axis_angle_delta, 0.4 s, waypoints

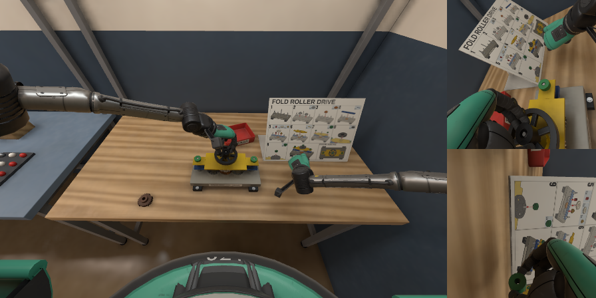R 460 -355 53, 19 -74 -64, 97 26 -1, 12, tips 15 29 124, 15 66 125, 6 45 63, -10 43 56, -22 42 50. L 465 -9 170, 0 -2 -100, -56 83 -1, 24, tips 15 -26 124, 24 -66 125, 7 -65 126, -10 -43 56, -22 -42 51. Base. Head 0 47. Camera 90 0 606, 66 0 -75, 0 -100 0

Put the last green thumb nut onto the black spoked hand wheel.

right position: 0.0 0.0 0.0; rotation: 0.04 -0.07 1.00 0.2; gripper: 0.0; thumb: 0.1 1.6 -0.5; index: 0.2 -1.5 -0.5; middle: 0.0 0.0 0.0; ring: 0.0 0.0 0.0; little: 0.1 -0.1 0.1
left position: 0.0 0.0 -1.0; gripper: 1.0; thumb: 0.1 -1.8 -0.5; index: -0.2 1.0 -0.3; middle: -0.1 1.0 -0.4; ring: 0.0 0.0 0.0; little: 0.1 0.1 0.1
base: 0.0 0.0 0.0
head: 0.0 -0.1
